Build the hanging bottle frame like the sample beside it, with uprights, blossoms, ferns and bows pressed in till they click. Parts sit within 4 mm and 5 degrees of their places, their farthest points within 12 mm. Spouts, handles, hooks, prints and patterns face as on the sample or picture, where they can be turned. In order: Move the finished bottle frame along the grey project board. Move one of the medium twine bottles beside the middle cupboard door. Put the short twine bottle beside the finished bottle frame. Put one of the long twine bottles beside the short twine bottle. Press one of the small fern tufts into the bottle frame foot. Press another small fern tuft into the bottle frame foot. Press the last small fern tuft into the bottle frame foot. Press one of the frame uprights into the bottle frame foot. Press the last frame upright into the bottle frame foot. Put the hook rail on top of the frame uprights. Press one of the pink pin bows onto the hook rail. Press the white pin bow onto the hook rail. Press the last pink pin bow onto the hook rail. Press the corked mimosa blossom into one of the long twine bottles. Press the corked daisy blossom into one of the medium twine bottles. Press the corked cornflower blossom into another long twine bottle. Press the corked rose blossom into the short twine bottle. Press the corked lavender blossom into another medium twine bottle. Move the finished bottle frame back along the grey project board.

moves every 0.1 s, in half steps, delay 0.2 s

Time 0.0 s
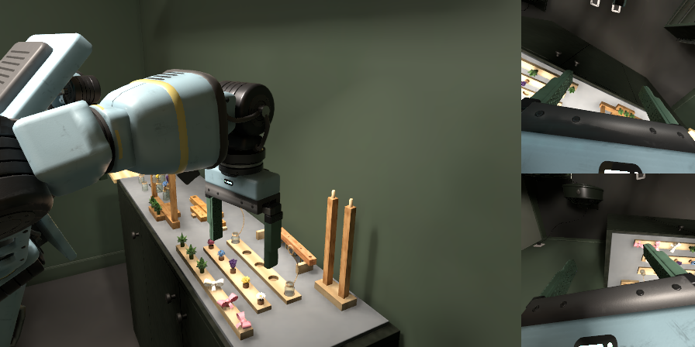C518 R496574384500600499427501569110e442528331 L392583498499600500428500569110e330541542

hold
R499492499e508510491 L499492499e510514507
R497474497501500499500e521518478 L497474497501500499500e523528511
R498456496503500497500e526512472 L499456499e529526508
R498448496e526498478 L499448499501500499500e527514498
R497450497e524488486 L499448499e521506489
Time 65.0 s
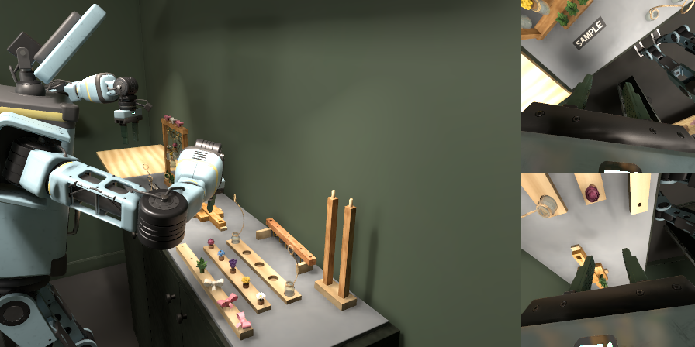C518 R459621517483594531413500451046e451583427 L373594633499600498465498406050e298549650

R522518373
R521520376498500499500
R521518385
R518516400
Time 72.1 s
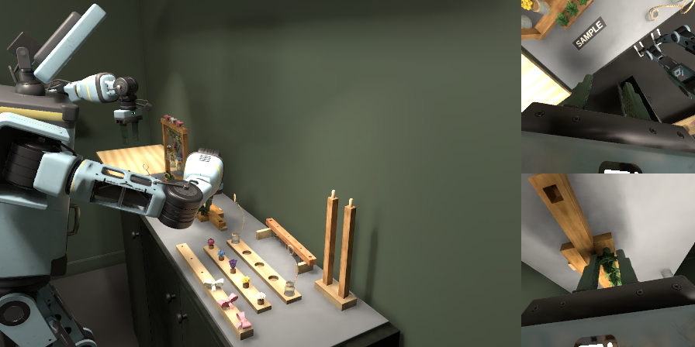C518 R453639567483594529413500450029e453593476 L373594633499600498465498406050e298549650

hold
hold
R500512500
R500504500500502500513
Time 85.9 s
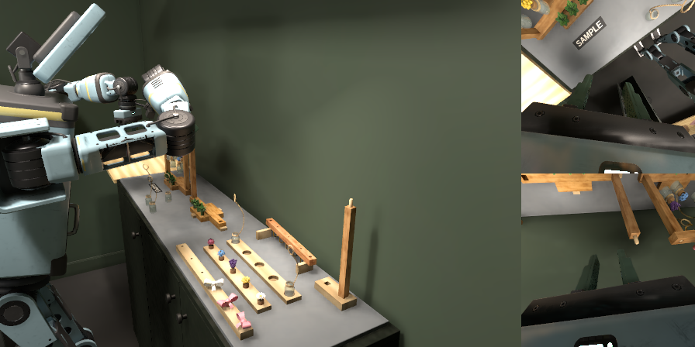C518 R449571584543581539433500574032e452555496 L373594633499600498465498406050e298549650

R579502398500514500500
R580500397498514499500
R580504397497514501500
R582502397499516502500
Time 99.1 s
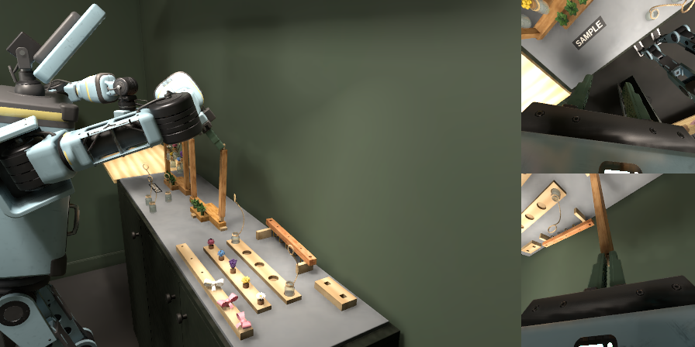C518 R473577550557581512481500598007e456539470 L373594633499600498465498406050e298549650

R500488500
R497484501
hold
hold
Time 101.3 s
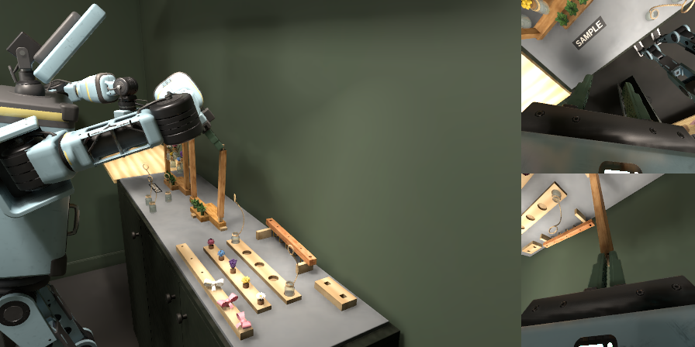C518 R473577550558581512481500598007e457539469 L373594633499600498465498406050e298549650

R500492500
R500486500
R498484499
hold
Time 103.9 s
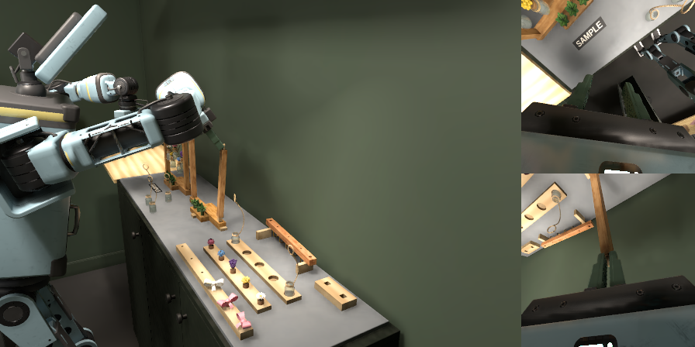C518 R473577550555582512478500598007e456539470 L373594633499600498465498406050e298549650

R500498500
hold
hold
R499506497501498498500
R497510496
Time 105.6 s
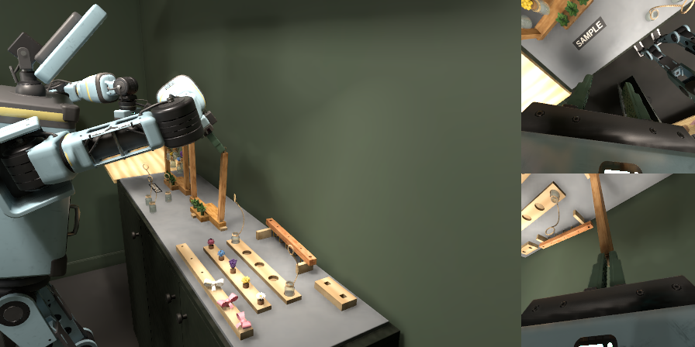C518 R474580550556582513478500597007e457541469 L373594633499600498465498406050e298549650

R500516500
R500524500
R500528500
R503532499
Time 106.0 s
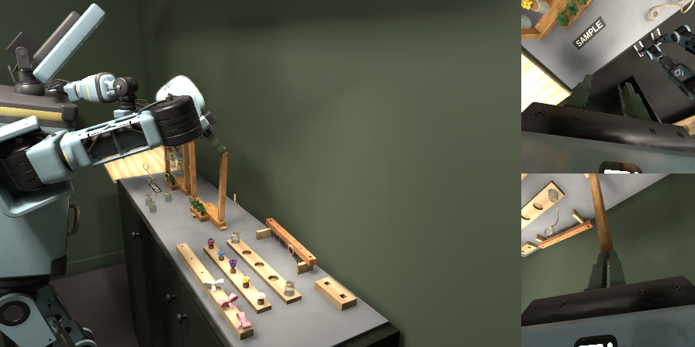C518 R474580550558580514478499597007e457540469 L373594633499600498465498406050e298549650

R503532499
hold
hold
hold
R504536497
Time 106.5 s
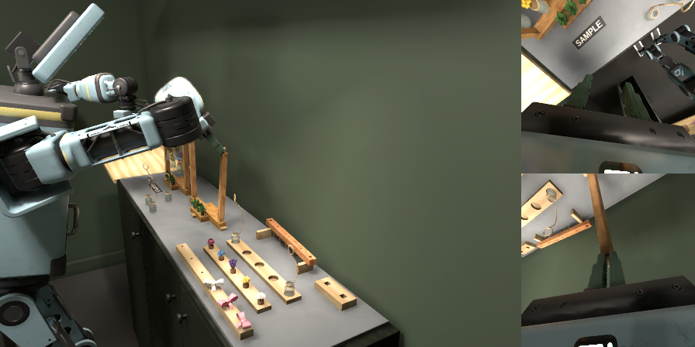C518 R474581551559580515478499597007e457541469 L373594633499600498465498406050e298549650

R504542497
hold
hold
hold
hold
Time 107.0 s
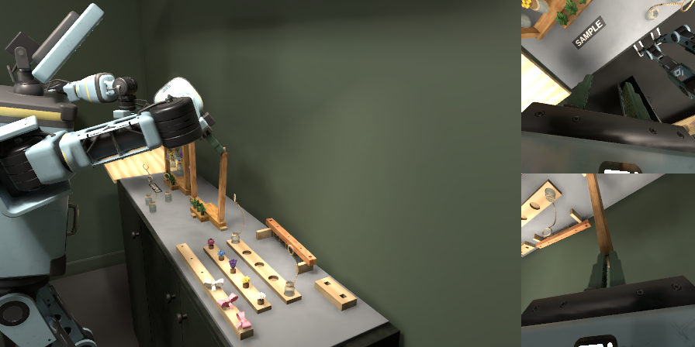C518 R473581551559579515477498597007e457541469 L373594633499600498465498406050e298549650

R504546495
R504550495
hold
R506552496
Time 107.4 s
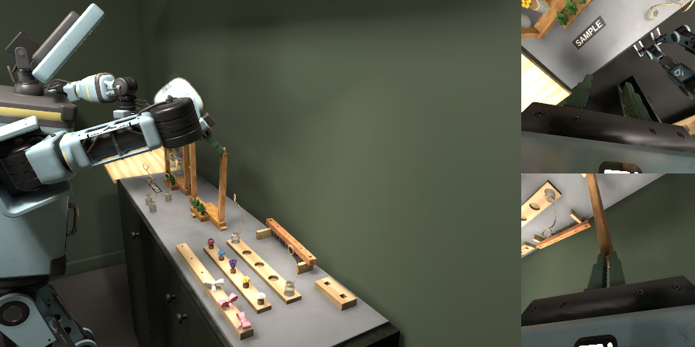C518 R473581551559579516477498597006e457541468 L372594633499600498465498406050e298549650

hold
hold
R506552496
R506554496
hold
R507554495
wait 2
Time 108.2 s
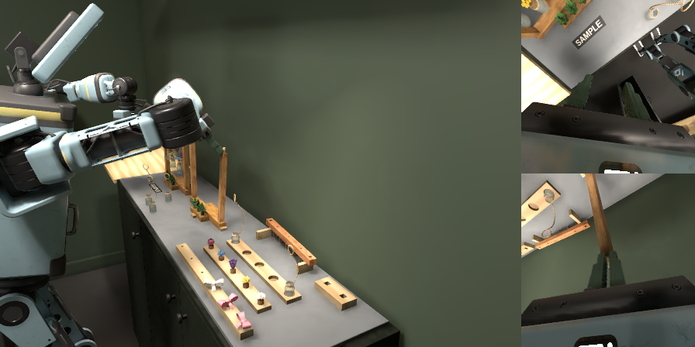C518 R473581551559579516477497597007e457542468 L372594633499600498465498406050e298549650

hold
hold
hold
R502506501
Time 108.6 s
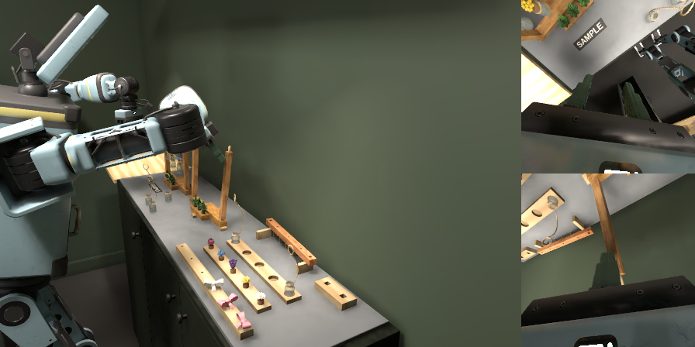C518 R474588550556582513478500597000e458544469 L374594633500600498465498406050e298549650

hold
R502506501
hold
hold
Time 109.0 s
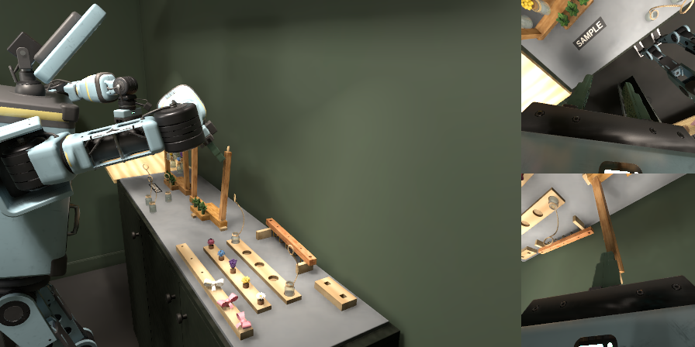C518 R474588550556582513478500597000e458544469 L373594633499600498465498406050e298549650

hold
hold
R495500497500500500532 L500500500
R490498493
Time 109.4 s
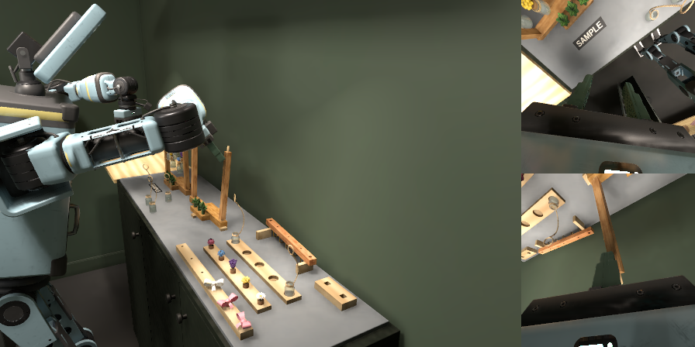C518 R474588550556582513478500597000e458544469 L373594633499600498465498406050e298549650

R488498492
R487498491500500500481
R487490491
R485480490499500502505
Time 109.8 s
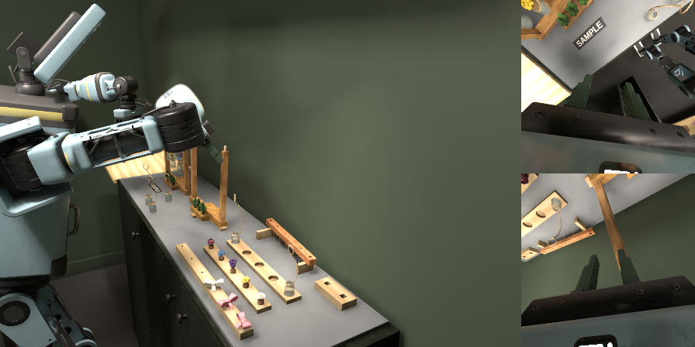C518 R471587549557581513478500597027e458543468 L373593633499600498465498406050e298549650

R482470491
R484464492497498505500
R496470498494496517500
R509480504490492529500
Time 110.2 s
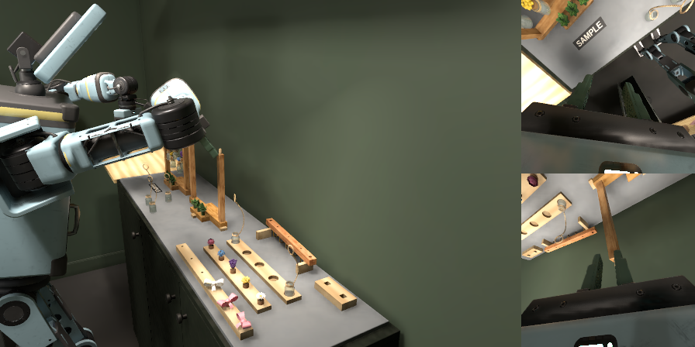C518 R468580547555583513477500597032e457540467 L373593633499600498465498406050e298549650

R517484511487488540500
R521482512484486546500
R519482511485488544500e494496535
R514484512489488537500e492496539
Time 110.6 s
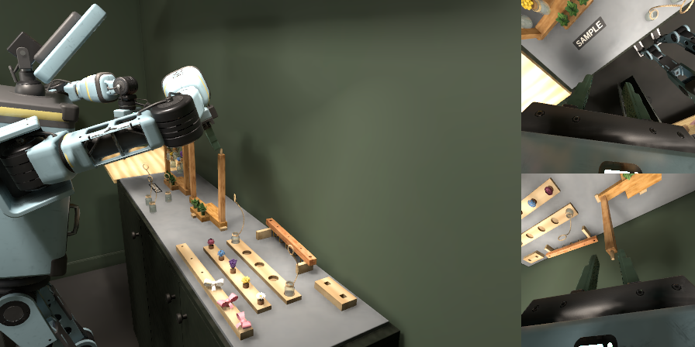C518 R471575548529595508469501595032e457540470 L373594633499600498465498406050e298549650

R512488508491492527500e493498532
R507494504496496518500
R504500502498498508500
hold
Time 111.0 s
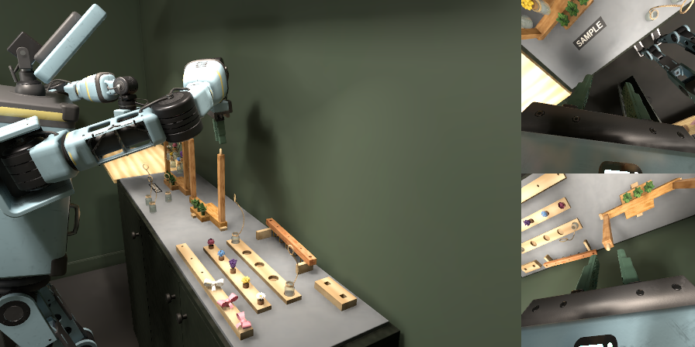C518 R473572550507600503463500593032e455539477 L373594633499600498465498406050e298549650

hold
hold
hold
hold
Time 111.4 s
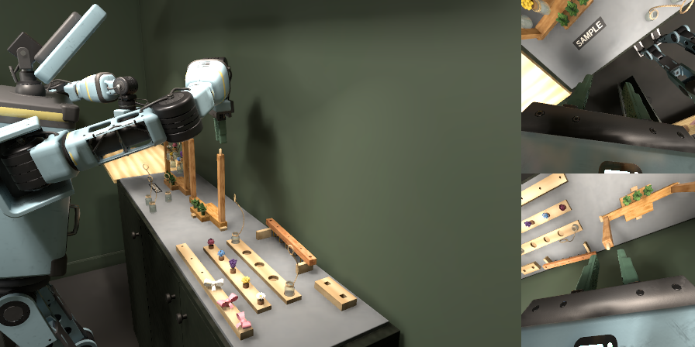C518 R473572550506600503463499593032e455539477 L373594633499600498465498406050e298549650

R503502499
hold
hold
hold
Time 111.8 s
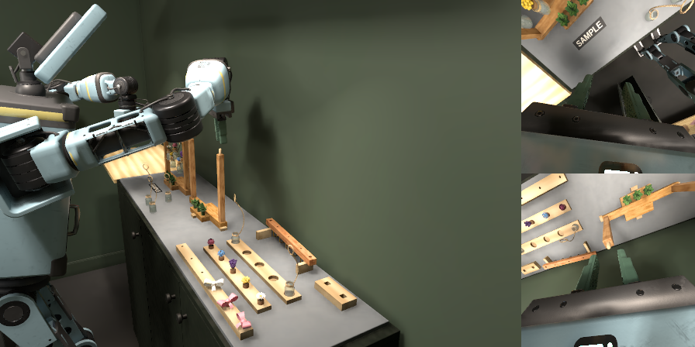C518 R474572550506600503463499593032e455539477 L373594633499600498465498406050e298549650

hold
hold
hold
hold
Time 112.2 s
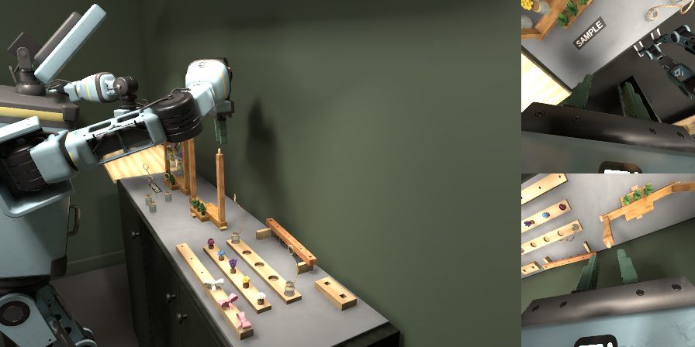C518 R474572550506600503463499593032e455540477 L373594633499600498465498406050e298549650

R496512503497498505500
R492526503494496508500
R490534502494494508500
R494534499496496507500
R498532499
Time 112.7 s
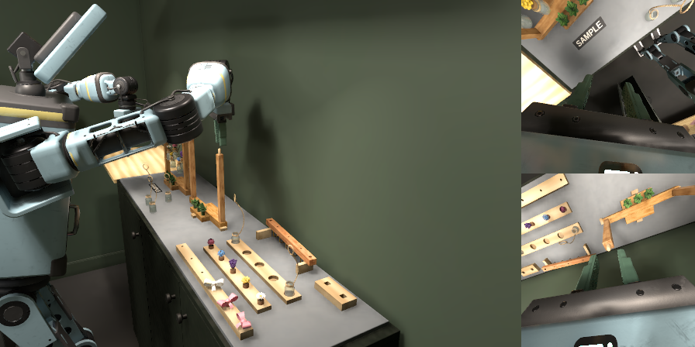C518 R472576551502600501461500592032e456542479 L373594633499600498465498406050e298549650

R500526500
R500516500
hold
hold
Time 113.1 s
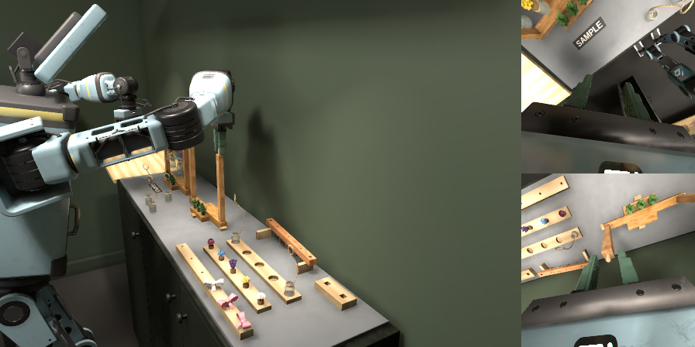C518 R472582551500600500460500592032e457545479 L373594633499600498465498406050e298549650

R500500500500500500468
hold
hold
hold
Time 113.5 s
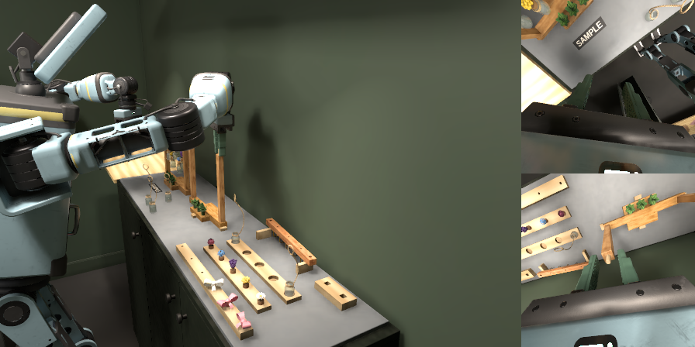C518 R472582550500600500460500592019e457545478 L373594633499600498465498406050e298549650

hold
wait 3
R500508500
R500516500
R500522500
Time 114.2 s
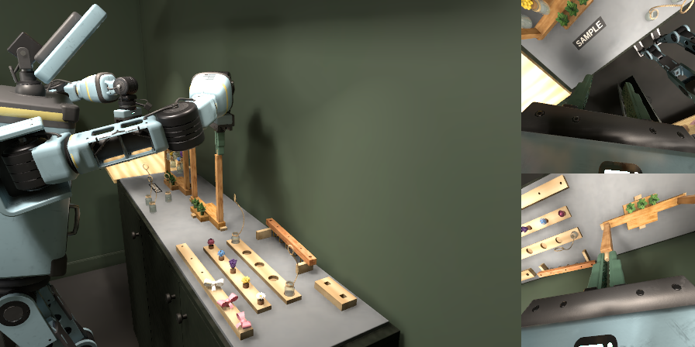C518 R472582550500600500460500592006e457545479 L373594633499600498465498406050e298549650

R502528501
R501528503
hold
hold
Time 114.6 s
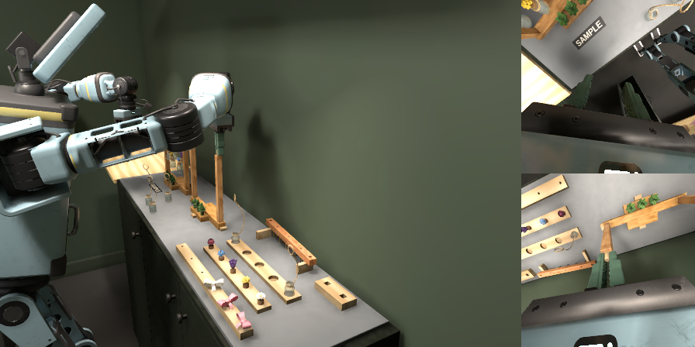C518 R472583550501600500460500592007e457545479 L373594633499600498465498406050e298549650

hold
R499514502
R499504502499500502516
R499502502
hold
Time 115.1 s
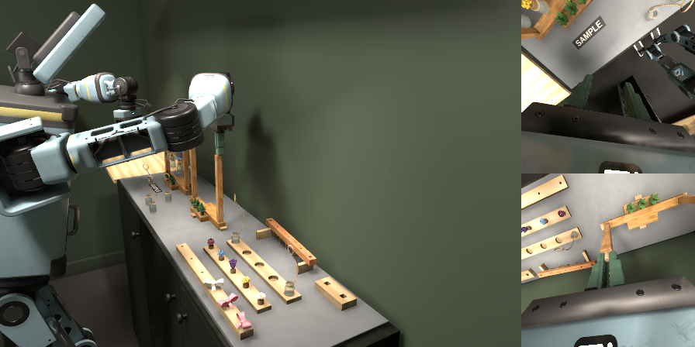C518 R472583550500600499460501592007e457546479 L373594633499600498465498406050e298549650

hold
R501500498
R500486500
R500468500500502500521
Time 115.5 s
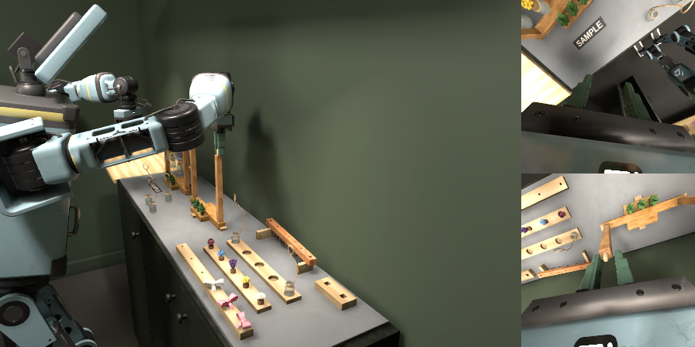C518 R472583551500600499460501592023e457546479 L373594633499600498465498406050e298549650

R503452499503510499500e491470500
R507448495503520499500
R514470489503536499500
R518498486505552498500
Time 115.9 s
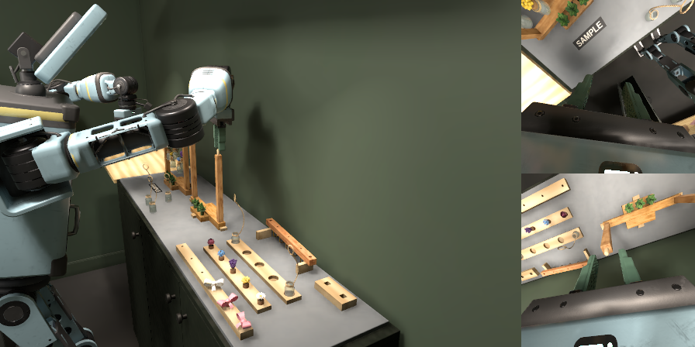C518 R472575550500600501465500594044e455540479 L373593633499600498465498406050e298549650

R520510486505560498500
R520508486505560498500
R520510486505560498500e503498475
R520510486506560496500
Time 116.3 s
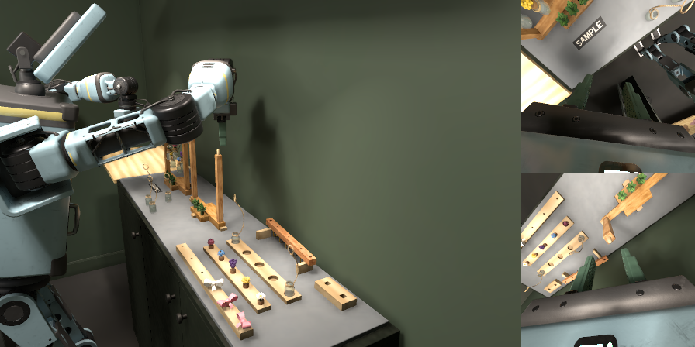C518 R476573547502600504503496600044e456541475 L373594633499600498465498406050e298549650

R520508486506560496500
R520508486507560499500
R521508484507560499500
R522510482505560498500
